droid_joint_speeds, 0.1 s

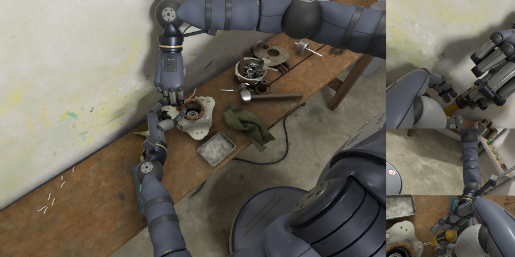R joints 83 -12 -81 35 113 -89 -89, 533 138 192, 3 -1 -100, -72 70 -3, 15, tips 15 29 124, 23 58 125, 7 60 125, -10 42 57, -22 41 51. L joints 10 42 -26 95 135 -27 -9, 537 143 149, 6 -100 -7, -100 -5 -3, 29, tips 15 -25 124, 24 -69 126, 6 -69 125, -10 -41 65, -22 -39 59. Torso joints 626. Base. Camera 137 405 783, 41 -33 -85, -66 -75 -3

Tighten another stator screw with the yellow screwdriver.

[0.00, 0.68, -0.24, 1.26, -0.11, 1.17, 1.67, 1.00, 0.007, 0.013, -0.004, 0.000, 0.000, 0.000, 0.000, 0.000, 0.000, 0.000, 0.000, 0.000, 0.000, 0.000, 0.000, -0.01, 0.01, 0.02, 0.01, 0.01, -0.01, 0.00, 0.69, 0.000, 0.000, 0.000, 0.000, 0.000, 0.000, 0.000, 0.000, 0.000, 0.000, 0.000, 0.000, 0.000, 0.000, 0.000, -0.005, 0.000, 0.000, 0.00]
